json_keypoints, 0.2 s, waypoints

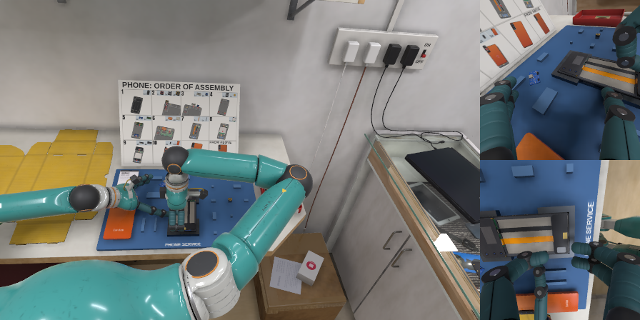R 388 -186 50, -1 0 -100, -100 9 1, 30, tips 0 -24 130, 12 23 131, -12 23 131. L 503 -125 37, 42 -76 -49, -91 -39 -17, 126, tips 0 75 146, 12 -74 147, -12 -74 147. Base. Camera -247 -166 849, 73 -21 -65, -19 -98 11
{"right": {"points": [389.0, -186.4, 169.7, 412.8, -188.6, 49.4, 362.6, -184.0, 50.0], "thumb": [0.0, -24.1, 129.6], "index": [11.5, 23.3, 130.8], "middle": [-11.5, 23.4, 130.7]}, "left": {"points": [452.5, -33.8, 95.9, 436.5, -153.6, 24.2, 568.9, -96.9, 48.8], "thumb": [0.0, 75.0, 145.8], "index": [11.5, -74.0, 146.6], "middle": [-11.5, -74.0, 146.6]}, "base": [0.0, 0.0, 0.000]}

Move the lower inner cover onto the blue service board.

{"right": {"points": [387.5, -183.7, 166.7, 411.6, -186.9, 46.5, 361.5, -182.3, 46.9], "thumb": [0.0, -24.6, 129.4], "index": [11.5, 23.3, 130.9], "middle": [-11.5, 23.3, 130.8]}, "left": {"points": [449.9, -39.6, 92.4, 436.4, -159.0, 19.6, 567.7, -100.8, 46.3], "thumb": [0.0, 75.5, 145.6]}, "base": [0.3, 0.2, 0.000]}
